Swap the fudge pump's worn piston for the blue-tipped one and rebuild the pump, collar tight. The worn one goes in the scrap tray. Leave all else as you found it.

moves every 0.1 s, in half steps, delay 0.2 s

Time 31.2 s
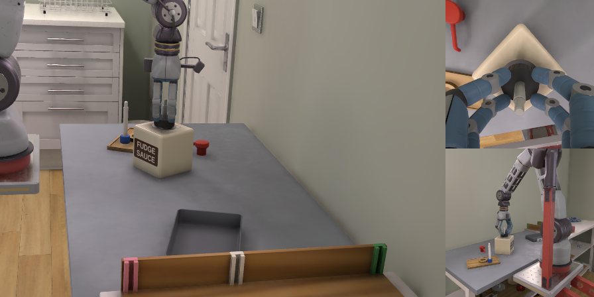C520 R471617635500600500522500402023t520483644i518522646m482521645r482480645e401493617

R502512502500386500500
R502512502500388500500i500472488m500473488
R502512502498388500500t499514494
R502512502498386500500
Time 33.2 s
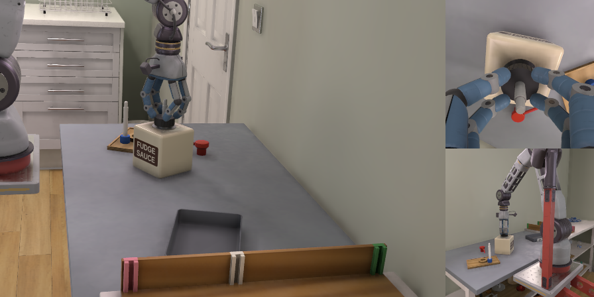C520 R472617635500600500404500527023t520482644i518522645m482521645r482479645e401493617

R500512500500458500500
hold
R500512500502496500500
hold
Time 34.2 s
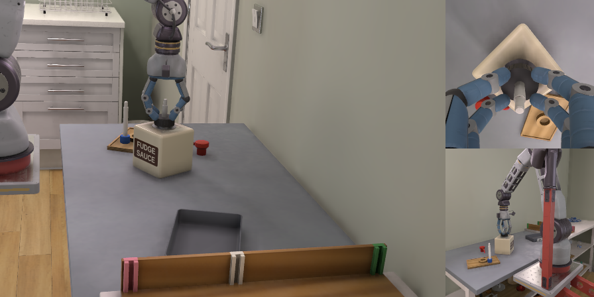C520 R472616635500600500400500493024t519482644i518522645m482520645r482479646e400493617

Rt499487502i500513501m500513501r500487501
R500506500t500496501i500505501m500506501r500495501
R500508500500504500500i500501500m500501500r500499500
R500506500500526500500t500501500
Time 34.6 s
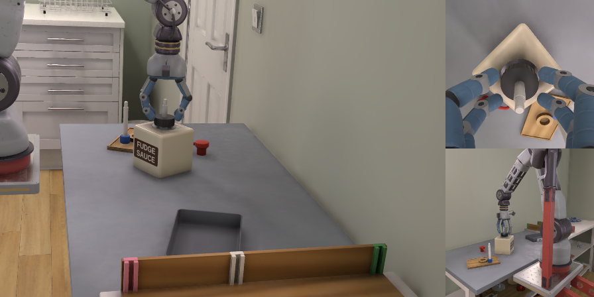C520 R472616635500600500400500493051t518466647i518533646m482533646r482467646e401493617

R500502500500552500500t500501500m500499500r500501500
R500502500500578500500
R500500500500596500500
R500500500500604502500
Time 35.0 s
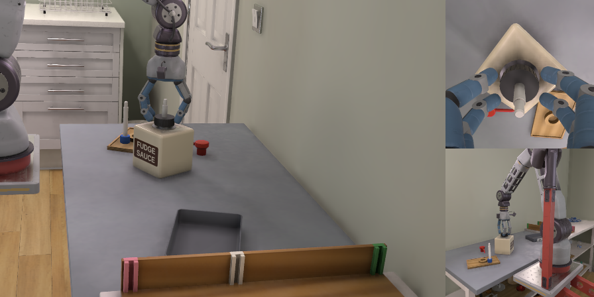C520 R472618635500600500402500519050t518467647i518533646m482533647r482467647e401493617

R500500500500606502500
R502502500500606500500
R500500500500606500500
R500500500500606500500
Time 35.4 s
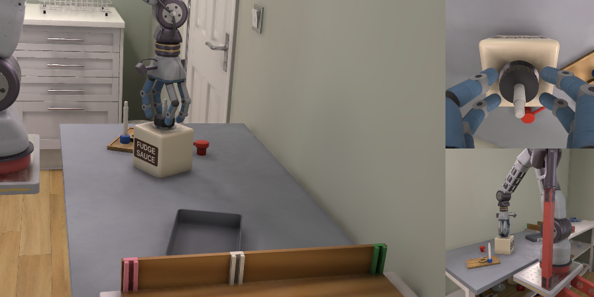C520 R472618635500600500450500587050t518467647i518533646m482533647r482467647e402494617

R500500500500606500500
R500502502500606500500
R500502500500606500500
R500500500500606500500
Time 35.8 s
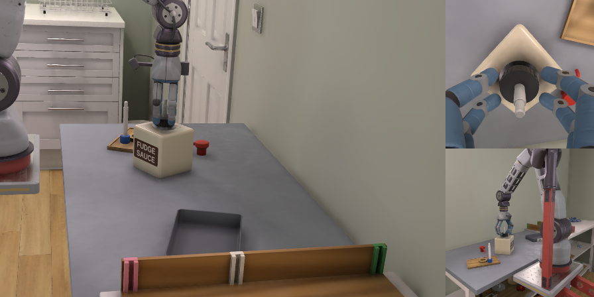C520 R472618635500600500526500597050t518467647i518533646m482533647r482467647e402494617

R500500500502606500500
R500500500502606500500
R500500500500606500500
R500500500500606500500
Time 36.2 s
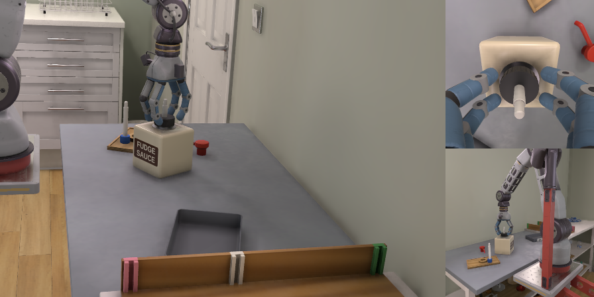C520 R472618635500600500581500558050t518467647i518533646m482533647r482467647e402494617

R500502500500606500500
R500502500500606500500
R500500500500604500500
R500500500500604500500
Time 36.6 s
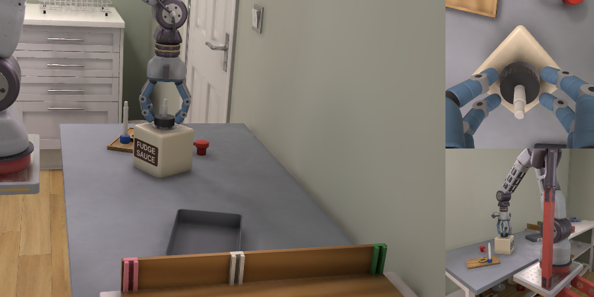C520 R472618635500600500597500475050t518467647i518533646m482533647r482467647e402494617

R500500500500606500500
R500500500500606500500
R500500500502606500500
R500502500502606500500
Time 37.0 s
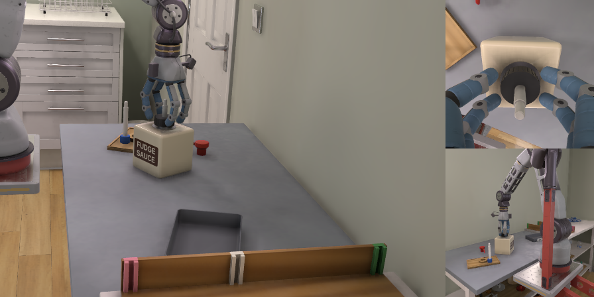C520 R472618635500600500559500419050t518467647i518533646m482533647r482467647e402494617

R500502500500606500500
R500500500500606500500
R500500500500606500500
R500500500500606500500
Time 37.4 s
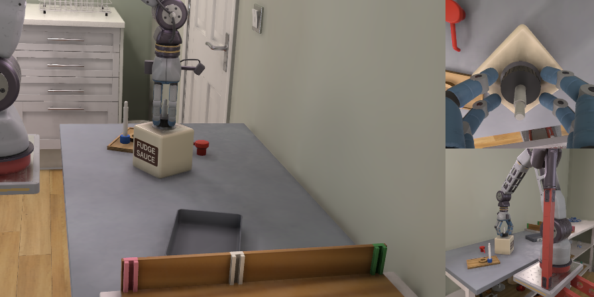C520 R472618635500600500476500403050t518467647i518533646m482533647r482467647e402494617

R500500500500602502500
R500500500500588502500
R500502500500568500500
R500500500500540500500
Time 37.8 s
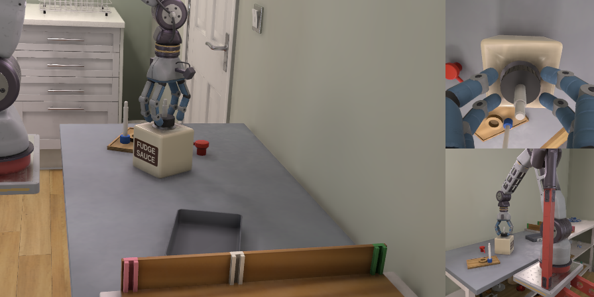C520 R472618635500600500421500438050t518467647i518533646m482533647r482467647e402494617

R500500500500514500500
hold
hold
Rt500502500i500499500m500498500r500502500
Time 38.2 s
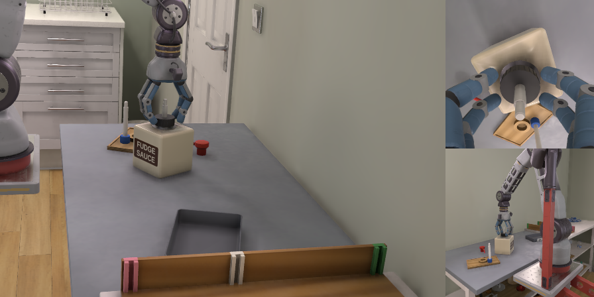C520 R472618635500600500409500459050t518467647i518533646m482533647r482467647e402494617

R500502500500498500500t500506500i500495500m500495500r500505500
Rt500509500i500492500m500492500r500509500
R500500500500500500500t500510500i500489500m500490500r500511500
Rt500506500i500495500m500495500r500505500
Rt500500499i500501500r500505500
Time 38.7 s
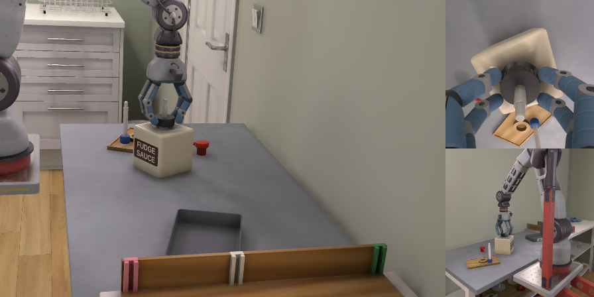C520 R472619635500600500409500459035t518475647i518526647m482526647r482475647e402494617

Rt500509497i500489497m500489497r500511497
R500502500t500517494i500477492m500478492r500522492
R500506500i500477492m500478492
R498508500500496500500
R498508500500476500500t500516494i500478492m500478492r500521492
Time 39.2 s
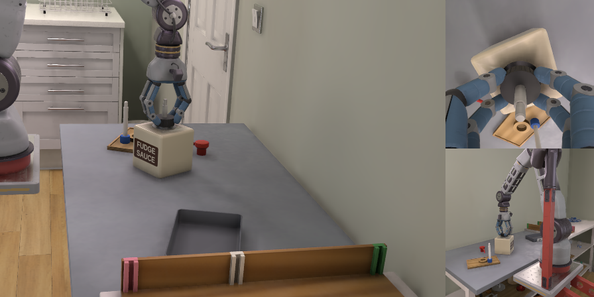C520 R472619635500600500409500458030t519478646i518524646m482523646r482478646e402494617

R500508500500448500500t499518494i500475491m500476491r500524491
R500508500500420500500t499519492i500472489m500473489r500526488
R500506500500402500500t499520492i500471488m500472488r500528488
R500506500500396500500r500527488
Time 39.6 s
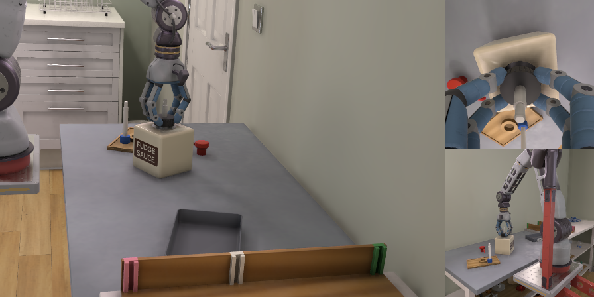C520 R472619635500600500428500430030t519478646i518524646m482523646r482479646e403494617

R500506500500394500500
R500506500500392500500
R500506500500392500500
R502506500500392500500
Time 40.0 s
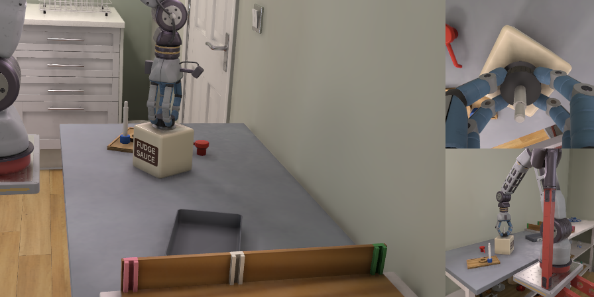C520 R471619635500600500497500400029t519478646i518524646m482523646r482479646e402494617

R502506500500392500500
R502506500500392500500
R502506500500394500500
R502506500500394500500
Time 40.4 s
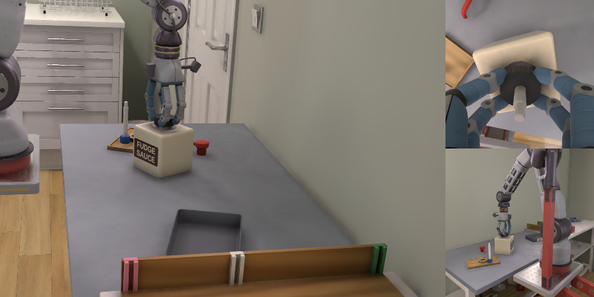C520 R471619635500600500569500427029t519478646i518524646m482523646r482479646e402494617

R502506502500392500500
R502506502500392500500
R502506502500392500500
R502506502500392500500
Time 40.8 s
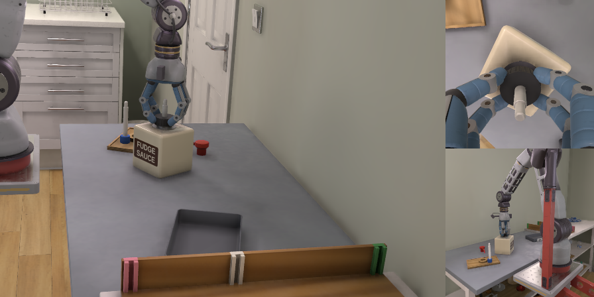C520 R471619635500600500600500496029t519478646i518524646m482523646r482479646e402494617

R502506502500392500500
R500506502500394500500
R500506502500394500500
R500506504500392500500
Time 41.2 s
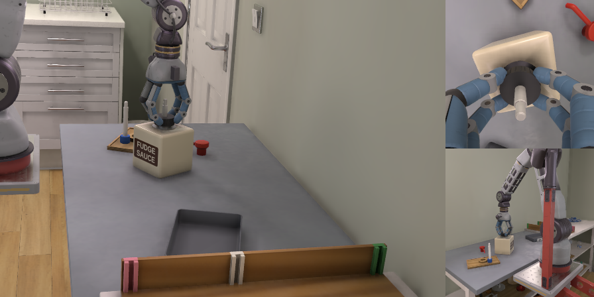C520 R472619635500600500574500568029t519478646i518524646m482522646r482478646e402494617

R500506504500392500500
R500506502500392500500
R498506502500392500500
R498506502500394500500
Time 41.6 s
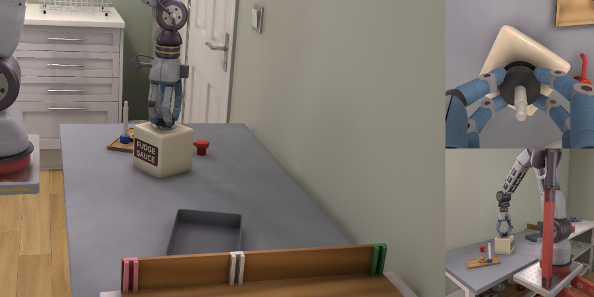C520 R472619635500600500495500600029t519478646i518524646m482522646r482478646e402494617

R498506502500394500500
R498506502500392500500
R498506502500392500500
R498506502500392500500
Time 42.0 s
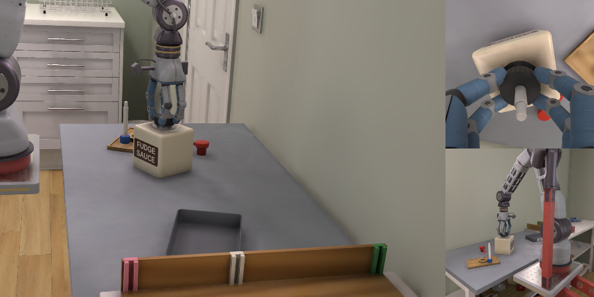C520 R472619635500600500433500574029t519478646i518524646m482522646r482478646e402494617

R498506502500396500500i501472489m501473489r501528488
R498506500500410500500
R498504500500430500500
R498500500500460500500
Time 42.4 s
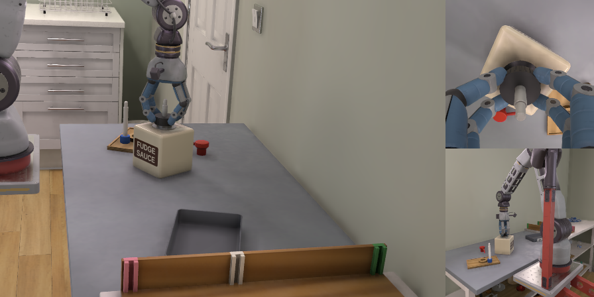C520 R472619635500600500400500505029t519478646i518524646m482522646r482478646e402494617

R498494500500484500500
R498490500i501472489m501473489r501528488
R500486500i501472488m501473489r501528487
R500486500i501471488m501473489r501528488
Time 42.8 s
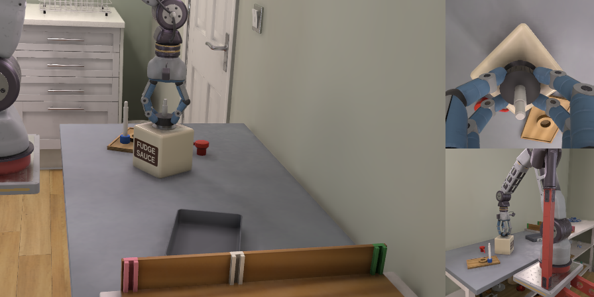C520 R471618635500600500400500492030t519478646i518524646m482523646r482478646e402494617

Ri501471488m501472488r501528488
Ri501471488m501472488r501528488
Ri501471488m501472488r501528488
Rt499515495i501477492m501479492r501521492
R500494500t500505499i500492498m500492498r500508498
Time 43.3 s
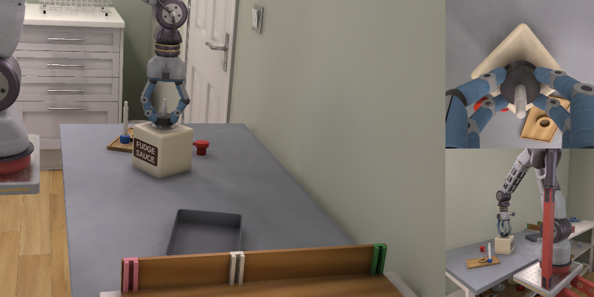C520 R471618635500600500400500492030t519478646i518524646m482523646r482478646e401493617

R500500500t500500499i500501500m500501500r500500499
R500500500t500500499r500500499
Rt500500499r500500499
R498500500t500499500i500500499m500500499r500499500
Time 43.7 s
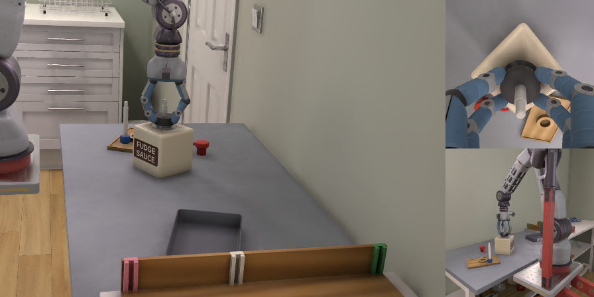C520 R472618635500600500400500492034t519476646i518527647m482525647r482476646e402493617

R496500500500504500500t500497500i500502499m500502499r500498500
R496500500500526500500t500493500i500507500m500507500r500492500
R498500500500550500500t499491500i500508500m500508500r500490500
R500500500500576500500t499494500i500505500
R500500500500592500500t499498500i500501500m500502500r500497500
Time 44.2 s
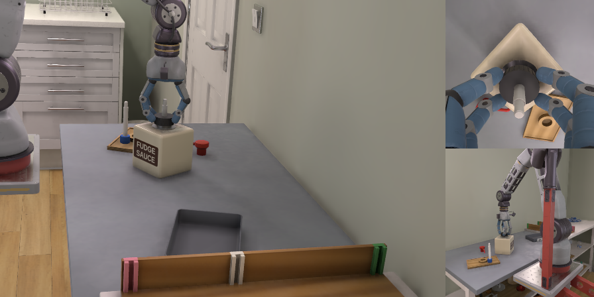C520 R471618635500600500400500505044t519471646i518530646m482529646r482471646e401493617

R500500500502600502500
R500500500502602502500m500500501
R500500500500602500500
R500500500500602500500r500501500
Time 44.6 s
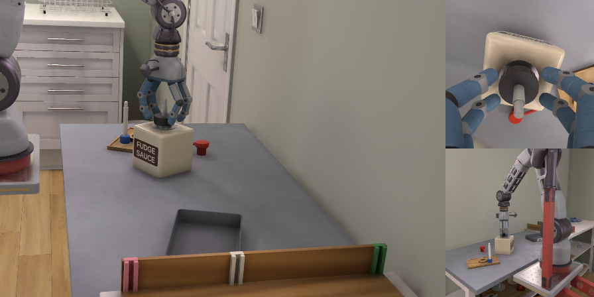C520 R471618635500600500432499573050t518467646i518533646m482533646r482466646e401493617

R500500500500602500500
R500500500500602500500
R500500500500602500500
R500500500500602500500
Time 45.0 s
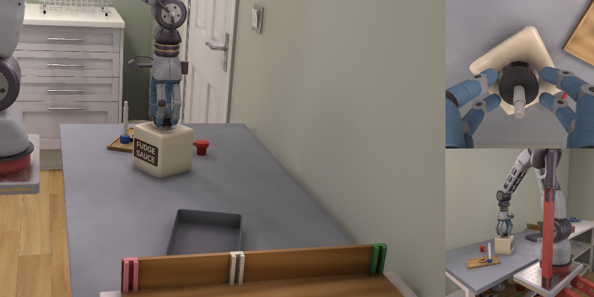C520 R471618635500600500501500600050t518467646i518533646m482533647r482467646e401493617

R500500500500602500500
R500500500502602500500
R500500500502602500500
R500500500500602500500
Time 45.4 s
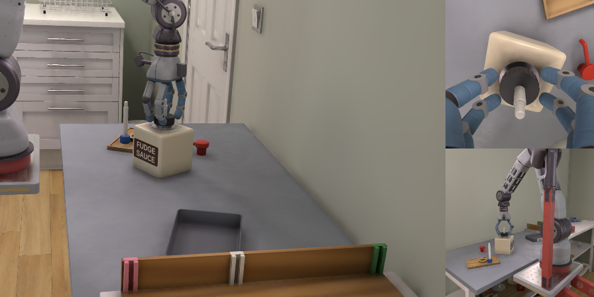C520 R471618635500600500569500573050t518467646i518533646m482533647r482467646e401493617

R500500500500602502500
R500500500500602500500
R500500500500602500500
R500500500500600500500
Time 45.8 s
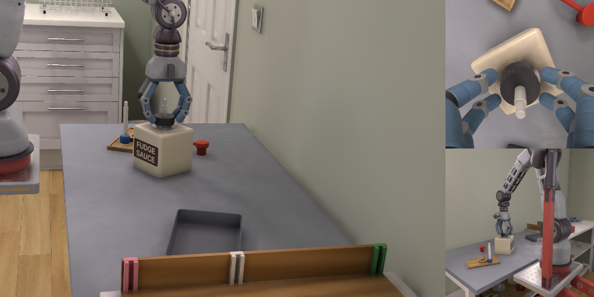C520 R471618635500600500599500515050t518467646i518533646m482533647r482467646e401493617

R500500500502586500500
R500500500500566500500
R500500500500536500500
R500500500500512500500
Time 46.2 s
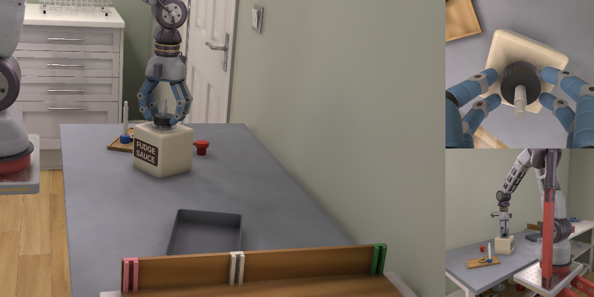C520 R471618635500600500584500446050t518467646i518533646m482533647r482467646e401493617

hold
hold
R500502500t500503501i500497501m500496500r500503501
R500502498500498500500t500506501i500494501m500493500r500507501
Rt500509500i500491500m500490500r500510500
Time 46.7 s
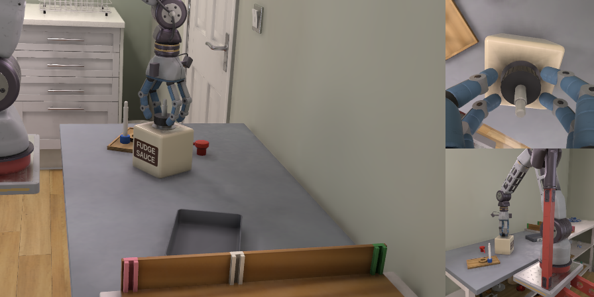C520 R471618635500600500581500442050t518467646i518533646m482533647r482467646e401493617

R500500500500502500500i500489500m500494500r500506500
Rt500506500i500495500m500494500r500506500
Rt500504499i500494498m500493498r500506498
Rt500511496i500483494m500482494r500518494
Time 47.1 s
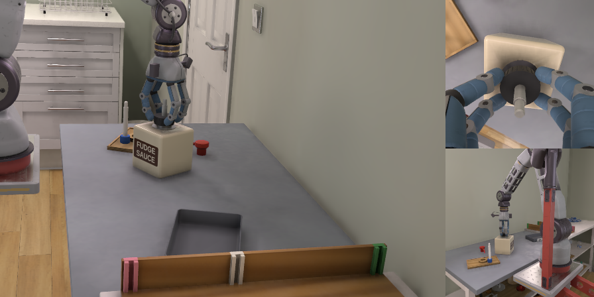C520 R471618635500600500581500441034t518475647i518526647m482525647r482476647e401493617

R500502500t500519492i500472488m500472488r500527488
R500506500t500514495i500478492m500478492r500521492
R500508500500496500500m500480493r500519493
R500508500500474500500t499515495i500477492m500477492r500522492
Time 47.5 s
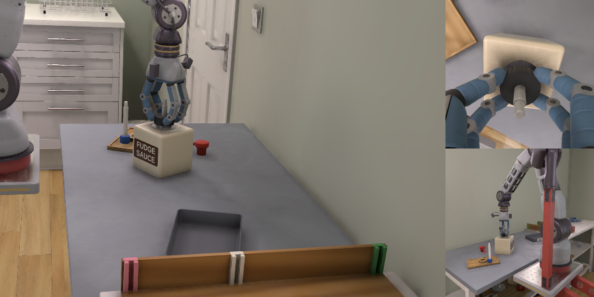C520 R471618635500600500581500442031t519477646i518524646m482522646r482478646e402494617

R500508500500448500500t499517494i500474490m500475490r500525490
R500506502500424500500t499519493i500471488m500472488r500527489
R500506502500406500500
R500506502500398500500
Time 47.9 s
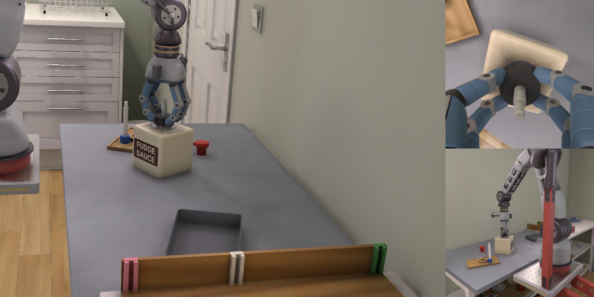C520 R471618635500600500596500471030t519478646i518524646m482522646r482478646e402494617

R500506502500398500500
R498506502500396500500
R498506502498396500500
R498506502498396500500
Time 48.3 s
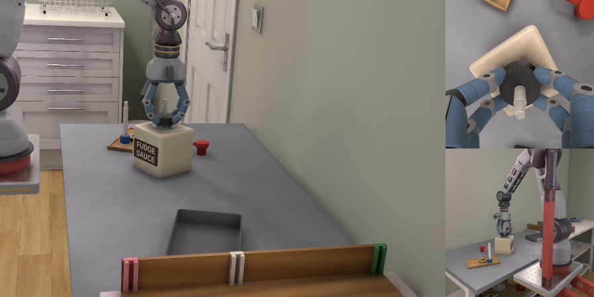C520 R471618635500600500590500544030t519478646i518524646m482522646r482478646e402494617

R498506502500396500500
R498506502500396500500
R498506502500396500500
R498506500500396500500
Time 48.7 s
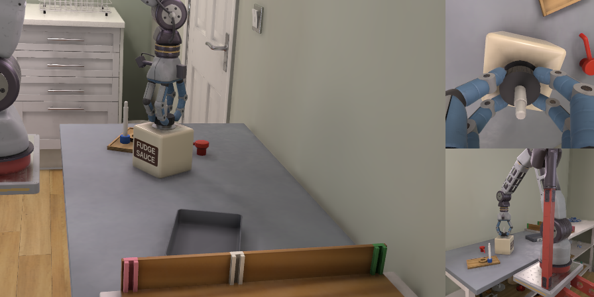C520 R472618635500600500526500596030t519478646i518524646m482522646r482478646e402494617

R498506500500398500500
R496506500500398500500
R496506500500396500500
R498506500500396500500
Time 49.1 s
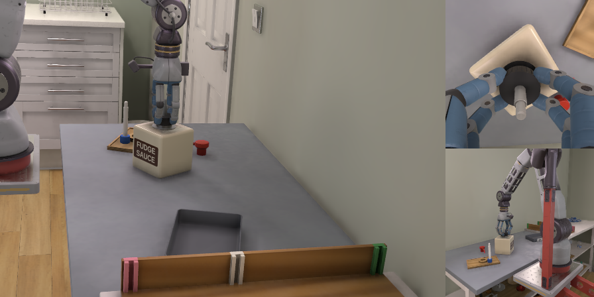C520 R472618635500600500454500589030t519478646i518524646m482522646r482478646e402494617

R498506500498396500500
R498506500498396500500
R498504500500398500500
R498504498500412500500
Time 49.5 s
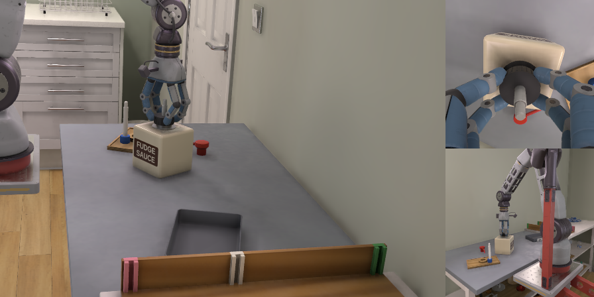C520 R471618635500600500409501542030t519478646i518524646m482522646r482478646e402494617

R498504498500432500500
R498500500500462500500
R498494500500486502500
R498488498
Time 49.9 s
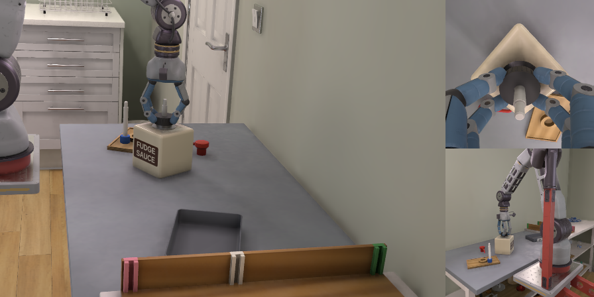C520 R471618635500600500400500493030t519477646i518524646m482522646r482478646e401493617

R498486498t499517493i501474490m501476490r501524490
Rt499519493i501472489m501473489r501527489
Rt499516494i501475491m501477491r501524491
Rt499513495i501480493m501482493r501519493
